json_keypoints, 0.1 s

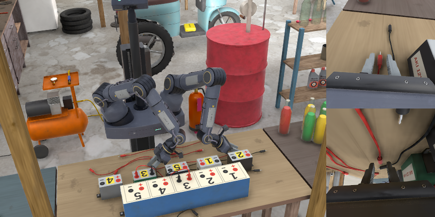R 406 -32 28, 1 -71 -71, 100 1 0, 29. L 402 446 28, 0 82 -57, 100 1 0, 29. Base. Camera 1856 -227 1282, -83 16 -53, 22 97 -5
{"right": {"points": [405.6, 52.5, 113.4, 382.1, -32.6, 28.5, 430.9, -32.1, 28.5]}, "left": {"points": [402.2, 347.6, 97.0, 426.0, 446.2, 28.3, 377.3, 445.9, 28.3]}, "base": [0.0, 0.0, 0.000]}

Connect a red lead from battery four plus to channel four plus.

{"right": {"points": [404.8, 51.8, 101.9, 395.8, -33.0, 16.9, 415.8, -32.8, 16.9]}, "left": {"points": [401.1, 347.1, 84.8, 410.9, 445.5, 16.1, 390.9, 445.4, 16.1]}, "base": [-0.1, -0.1, 0.000]}
